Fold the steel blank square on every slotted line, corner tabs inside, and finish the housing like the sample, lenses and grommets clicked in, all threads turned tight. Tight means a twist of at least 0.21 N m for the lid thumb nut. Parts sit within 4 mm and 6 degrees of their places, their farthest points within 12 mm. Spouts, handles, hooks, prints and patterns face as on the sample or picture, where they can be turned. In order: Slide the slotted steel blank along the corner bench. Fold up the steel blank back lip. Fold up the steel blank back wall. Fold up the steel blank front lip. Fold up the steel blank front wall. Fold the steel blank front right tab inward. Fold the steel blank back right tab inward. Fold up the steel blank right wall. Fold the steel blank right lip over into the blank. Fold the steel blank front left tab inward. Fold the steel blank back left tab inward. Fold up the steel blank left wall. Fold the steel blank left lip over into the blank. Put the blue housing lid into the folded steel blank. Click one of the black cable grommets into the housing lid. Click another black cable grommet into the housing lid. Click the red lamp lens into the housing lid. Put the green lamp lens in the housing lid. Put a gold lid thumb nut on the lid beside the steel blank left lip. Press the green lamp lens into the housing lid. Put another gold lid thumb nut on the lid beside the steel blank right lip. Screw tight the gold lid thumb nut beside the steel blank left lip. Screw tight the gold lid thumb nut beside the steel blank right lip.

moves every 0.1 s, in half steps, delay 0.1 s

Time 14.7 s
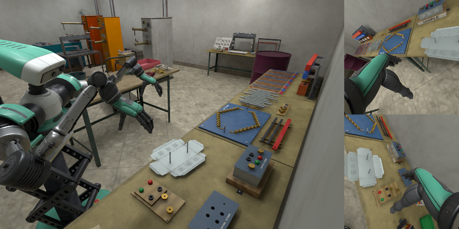C529 R463599404500600500600500499096t515488623i521606624m504606625r487607622l472604602e395598348 L465614521499600500400499501096t515512623i521394624m504394625r487393622l472396602e388614567

hold
B501502498
B503508493
B507516486
B511524478
R504500507 B515531471
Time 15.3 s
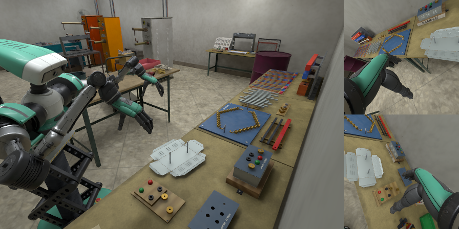C529 R463599404500600500600500496096t515488623i521606624m504606625r487607622l472604602e394598349 L469614521500600501400500504096t515512623i521394624m504394625r487393622l472396602e391614569

B519538465
B522545459
L501500502 B525550453
B527554449
B529558445
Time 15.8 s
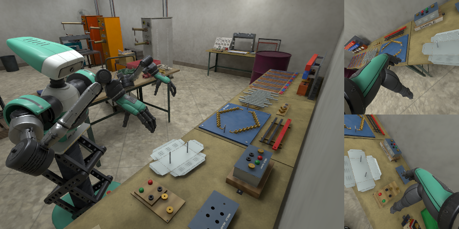C529 R466599407500600500598500482096t515488623i521606624m504606625r487607622l472604602e391598362 L489614523500600500402499518096t515512623i521394624m504394625r487393622l472396602e417614581

B531562442
B533564440
B533565440
B533565439
B533564439
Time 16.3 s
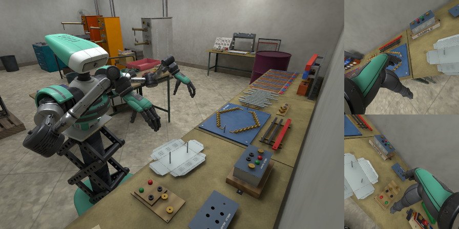C529 R472599412500600500592500461096t515488623i521606624m504606625r487607622l472604602e388598383 L519615520500600500408499539096t515512623i521394624m504394625r487393622l472396602e460614591

B532562441
B530560444
B528556448
B526552452
B523546457
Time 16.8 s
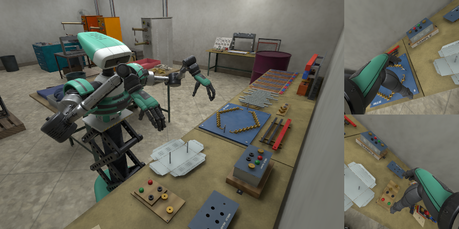C529 R478599415500600500582500443096t515488623i521606624m504606625r487607622l472604602e390598404 L546615511499600500418499557096t515512623i521394624m504394625r487393622l472396602e503614592

B520541462
B516534468
B512527475
B508519483
B505511490
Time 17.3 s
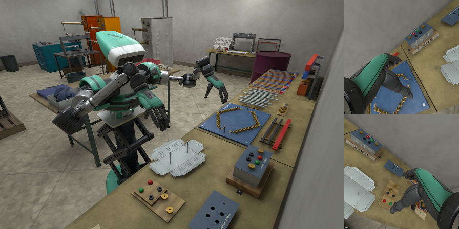C529 R482599416499600500575501434096t515488623i521606624m504606625r487607622l472604602e393598417 L561615503499600501425499566096t515512623i521394624m504394625r487393622l472396602e530614588

hold
hold
hold
hold
hold
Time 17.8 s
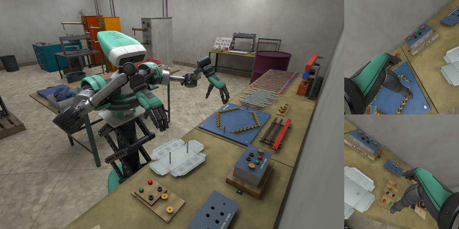C529 R481599415500600500574500433096t515488623i521606624m504606625r487607622l472604602e394598418 L561614501500600501426499567096t515512623i521394624m504394625r487393622l472396602e534614588

hold
R502510499e499506498 L500510500e502518493
R500528497e501522494 L500528497e504544483
R500548497501500502500e502540490 L500548497501500502500e508568478
R503554497e504550489 L503554497e508576478
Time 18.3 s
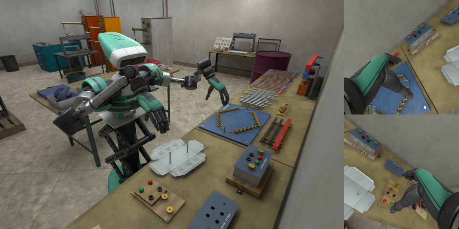C529 R481603415500600500574500433096t515488623i521606624m504606625r487607622l472604602e393600418 L561619502500600501426499567096t515512623i521394624m504394625r487393622l472396602e534618587

R502552499e504550489 L502552499e507572481
R498538501e504544489 L498538501e509564482
R495522504e507536489 L495522504e512554477
R495502504499500498500 L495502504e507532481
hold
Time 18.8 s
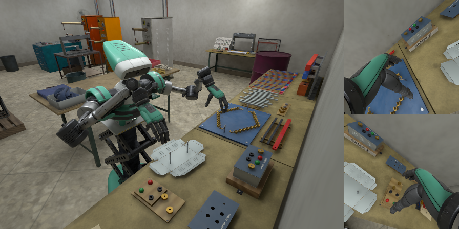C529 R482614415499600500574501433096t515488623i521606624m504606625r487607622l472604602e394612415 L561630501499600501426499567096t515512623i521394624m504394625r487393622l472396602e536636581

L498492501499500498500
hold
hold
hold
R503504503502500499500 L502502499
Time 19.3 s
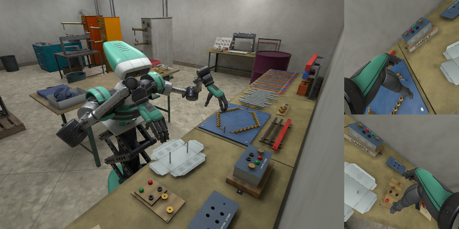C529 R481613415500600500574500433096t515488623i521606624m504606625r487607622l472604602e394612415 L561628502500600500426500567096t515512623i521394624m504394625r487393622l472396602e537637580

R508504509506500498500
R514508517512498493500
R522512523517498489500e497504500
R528516531524498485500e494504499
R535516541533498483500e494506499
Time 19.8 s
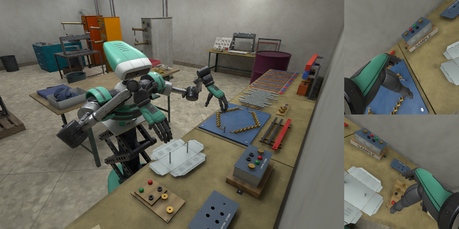C529 R485615420506599510575502434096t515488623i521606624m504606625r487607622l472604602e394613415 L561629502500600500426499567096t515512623i521394624m504394625r487393622l472396602e537637580

R539516550540500482500e497510500
R542514559549502480500e494510499
R542512566557504478500e492514499
R543504571567508478500e490516501
R543494571576512478500e490516501
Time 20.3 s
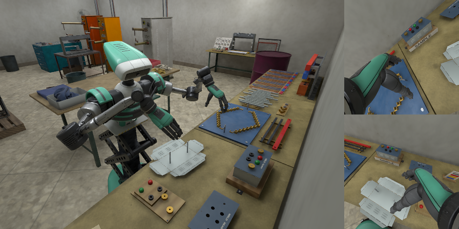C529 R497619436523584549576516437096t515488623i521606624m504606625r487607622l472604602e393615415 L561629502500600500426499567096t515512623i521394624m504394625r487393622l472396602e537637580

R542484569586516481500e490516501
R540474560595520486500e490518501
R541460546605524488500e491518502
R539452525613528492500e488518502
R538452499620532497500e486520502
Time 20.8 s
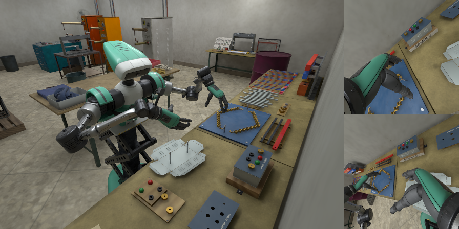C529 R509609453545518588570553453096t515488623i521606624m504606625r487607622l472604602e391619415 L561629502500600500426499567096t515512623i521394624m504394625r487393622l472396602e537637580

R538456468626536501500e486520502
R536462446633536506500e487520503
R525464448639532514500e486508502
R514466460646524519500e487492500
R506484464651520525500
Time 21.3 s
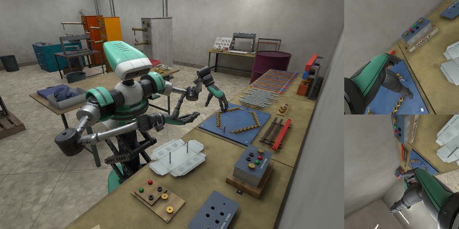C529 R519595442569437537561577518096t515488623i521606624m504606625r487607622l472604602e388623415 L561629501500600500426499567096t515512623i521394624m504394625r487393622l472396602e537637580

R504508455654522528500
R501514445653524524500
R497512437648528515500e502490499
R491518440644532510500e503488497
R483534452640532508500e504488499
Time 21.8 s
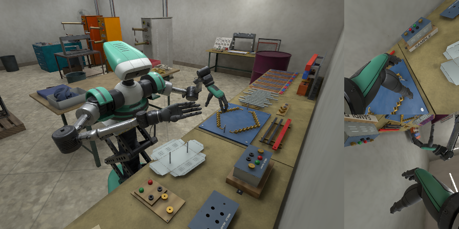C529 R519598425575469442564512576096t515488623i521606624m504606625r487607622l472604602e386620415 L561629502500600500426499567096t515512623i521394624m504394625r487393622l472396602e537637580

R474550469633534509500e504490499
R467562483625538510500e504490499
R462572498618540511500e507490499
R455570509607544513500e507492499
R449570519595546514500e507492499
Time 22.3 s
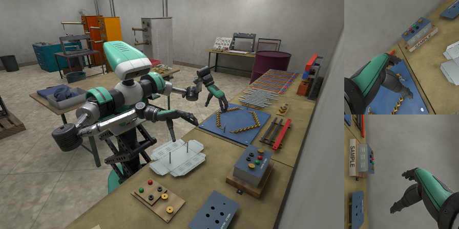C529 R510616419550555433584451523096t515488623i521606624m504606625r487607622l472604602e388617415 L561629502500600500426499567096t515512623i521394624m504394625r487393622l472396602e537637580

R444562526585546515500e506488501
R442558530575546515500e506490501
R440550532564546517500e508490501
R442542533554544518500e508488501
R445534530544540518500
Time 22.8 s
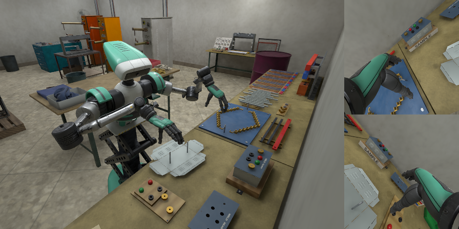C529 R494634428520594473585469456096t515488623i521606624m504606625r487607622l472604602e388615415 L561629502500600500426499567096t515512623i521394624m504394625r487393622l472396602e537637580

R449528527534536516500
R454522523526530515500
R461516519522526513500
R469510516516520513500e504492499
R478508511511514509500e503490500
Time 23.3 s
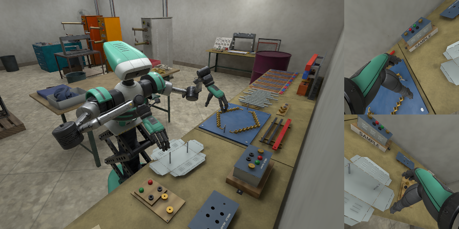C529 R481640435504600496570495428096t515488623i521606624m504606625r487607622l472604602e389614415 L561629502500600500426499567096t515512623i521394624m504394625r487393622l472396602e537637580

R487504506505510506500
R493500504
hold
hold
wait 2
Ri501500500r500487501l500497502
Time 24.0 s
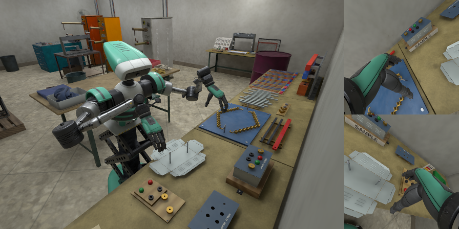C529 R479641436500600500565500424096t515488623i521606624m504606625r487607622l472604602e389613415 L561629502500600500426499567096t515512623i521394624m504394625r487393622l472396602e537637580

Ri502500500m501500500r500460494l502476507
Ri502500500m502500500r502440468l506444494
Rm502500500r503451451l507440465
R500500500r503478455l504465454
Rl501493468
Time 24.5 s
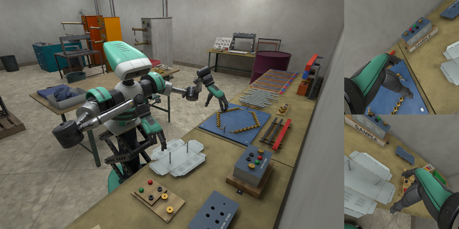C529 R479641436500600500565500424096t515488623i523606624m506606625r490541581l479539583e390613415 L561629502500600500426499567096t515512623i521394624m504394625r487393622l472396602e537637580

Rl500501487
Rt500501500i500497501m500499500r500500497l501501495 Lt500499500i500501500m500501500r500501500l500501500
R504500502500496500500t500506501i500490501m500493500 L491504492500506500500t500494501i500506501m500507500r500507500l500505503e500496503
R508502504500492500500t500511501i500486501m500488500 L478510480500512500500t500489501i500511501m500512500r500512500l500508504e501490507
R511504504500486500500t500514501i501488500m500488500 L463516468500518500500t500485501i500514501m500512500r500512500e501496502
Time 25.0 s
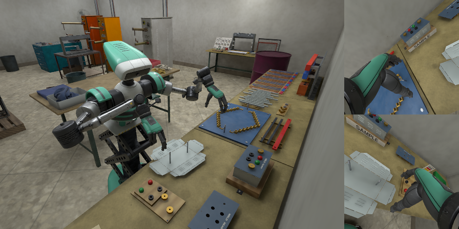C529 R479641437500600500567500426093t515492624i523598626m506602625r490540566l479539560e390613415 L560629500500600501428499569094t515508624i521399625m504398625r488398622l472399604e537637580

R515506506502482499500t500512500i501489500m500488500 L453520459500522500500t500487500i500512500m500512500r500512500l501507503
R518508506502480499500t500512500i500489500m500488500 L446524451500526500500t500488500i500511500m500512500r500512500l501507503
R521508506500478500500t500513500i500489500m500488500 L445526450500528500500t500487500i500511500m500512500r500512500l500511502
R522508508500476500500t500513500i500489500m500488500 L445526450500528500500t500487500i500511500m500512500r500512500l500514501
R523508509500476500500t500511500i500488500m500488500 L444526448500528500500t500490500i500512500m500512500r500512500l500512500
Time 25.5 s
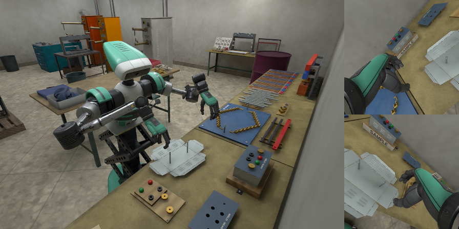C529 R484643438500600500579500438053t515513624i524579626m506582625r490540566l479539560e390614415 L547635489500600501444499583053t515487625i521419626m504419625r488418622l473414609e537639576

R522508508500476497500t500509500i500494500m500489500 L444526448498528501500t500491500i500511500m500511500r500511500l500511500
R522510508500476497500t500504500i500495500m500495500 L442526449498528501500t500498500i500506500m500505500r500505500l500505500
R520510509500476500500t500503500m500496500 L442526449500528500500t500498500i500503500m500504500r500503500l500505500
R522508510500476500500t500500499m500499500 L444526448500528500500i500502500m500501500l500503500
R522508508500476500500t501511497i499493498m500493498r500500499l500500498 L445526450498528501500t501488497i500507498m500504499
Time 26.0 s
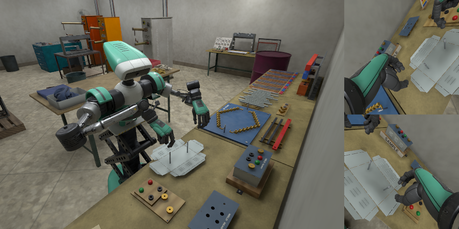C529 R490646440500600500590500457031t515523624i524569626m506569625r490540566l479539560e392616415 L532642476500600501467499595032t515478625i521431626m504431625r488430622l473428609e535643567

R522512508502476499500t500502500i500500499m500499500r499500500l500500499 L445526450498528501500t500497500i500500499m500501500
R519520507502478499500t500507499i500497499m500496499r500500499l500500499 L450532456500524500500i500498500
R516532507500482500500t499497502i500503501m500503501r500500501l500500501 L458540462499520498500
R511536504499488498500 L474544478499514498500m500499500
R504536502t500496501 L489542491
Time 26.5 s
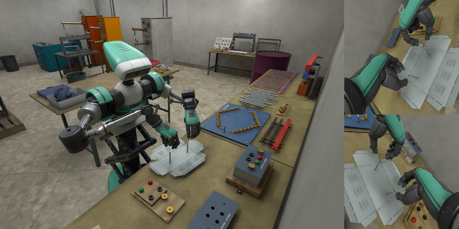C529 R495652442500600500597500475024t515528624i523566625m506567625r490540566l479539559e394619415 L519651464500600501489499599027t515474624i521432625m504432625r488431622l473429609e532647558

R500522500 L497528500
hold
L501500502
hold
hold
hold
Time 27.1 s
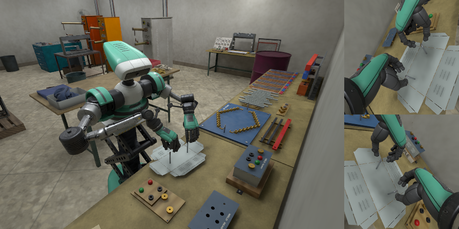C529 R495655442501600500597499476028t515525625i523568625m506568625r490540566l479539560e394621415 L518656464501600500490500599028t515474624i521432625m504432625r488431622l473429609e531650559

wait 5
R497514500t500504500i500497500m500496500e496498501 L500514503t500496500i500503500m500504500r500504500l500504500
R496530501t500505499i500498499m500498499r500500499e493504501 L498528504t500497499i500501500m500501500
R497538503t500503500i500498500m500498500r500501500e493510501 L498534504t500492498i500503499m500502499
R498536501t500503500i500499500m500499500 L498532501t500501500i500499500m499500500
R500522500t500507498i500497499m500496499r500500498l500500498 L500520500t500497500i500502500m500502500
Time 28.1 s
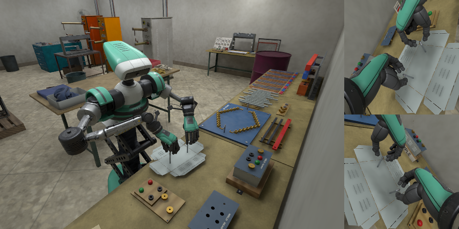C529 R495660442501600500597499476022t515529624i523565625m506566625r490540566l479539560e392622415 L518661464501600500490500599021t515470624i521434625m504434625r488435622l472433609e530652562

Rt500501500i501500500m500499500r500499500l501500500 Lt501493498i500504499m500503499
Rt500498500i500500501r500500501l500500501 Lt501488497i500507499m500504499
Rt500498501i500500501m500499501r500500501l500500501 L498498501t499501501i500502501m500503501r500503500l500503500
Rt500503500i500495500m500496500 Lt499503502i500501501m500503501r500505500l500505500
Ri500494500m500495500 Lt499503502i500502501m500504501r500505500l500505500
